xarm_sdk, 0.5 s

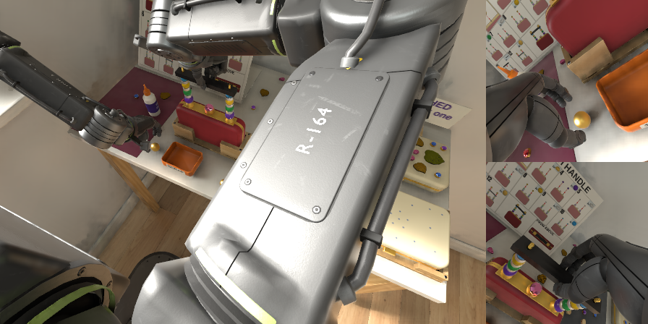R 529 26 238, 0 0 -100, 100 0 0, 15, tips 13 24 104, 19 52 106, 5 52 105, -8 33 54, -18 33 48. L 425 166 41, -1 0 -100, -99 -17 1, 45, tips 13 -11 104, 20 -68 105, 6 -68 105, -8 -34 55, -18 -33 50. Base. Camera 149 -220 644, 47 17 -87, 41 -91 4
right.set_servo_cartesian([529.0, 26.4, 238.5, -179.9, 0.1, 90.1])
right.set_gripper_position(158)
right.move_thumb(12.7, 24.5, 104.1)
right.move_index(19.4, 51.9, 105.6)
right.move_middle(5.4, 52.1, 105.0)
right.move_ring(-8.2, 33.4, 53.8)
right.move_little(-18.2, 33.2, 48.3)
left.set_servo_cartesian([425.5, 166.2, 40.9, 179.5, -0.1, -80.3])
left.set_gripper_position(477)
left.move_thumb(12.7, -10.5, 104.3)
left.move_index(19.9, -68.4, 104.9)
left.move_middle(5.6, -68.2, 105.3)
left.move_ring(-8.4, -33.7, 55.3)
left.move_little(-17.9, -32.9, 49.9)
base.move(0.0, 0.0, 0.0)

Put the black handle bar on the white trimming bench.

right.set_servo_cartesian([529.1, 26.3, 251.4, -179.8, 0.1, 90.1])
right.set_gripper_position(0)
right.move_thumb(14.6, 46.5, 95.9)
right.move_index(18.4, 39.9, 101.5)
right.move_middle(4.4, 42.9, 101.0)
right.move_ring(-8.1, 33.4, 50.0)
right.move_little(-17.6, 33.7, 44.7)
left.set_servo_cartesian([425.4, 166.1, 41.0, 179.5, 0.0, -80.3])
left.set_gripper_position(478)
left.move_thumb(12.7, -10.1, 104.4)
left.move_index(19.7, -68.9, 104.9)
left.move_middle(5.2, -68.7, 104.6)
left.move_ring(-8.4, -33.6, 55.3)
left.move_little(-17.8, -33.0, 49.7)
base.move(0.1, 0.0, 0.0)
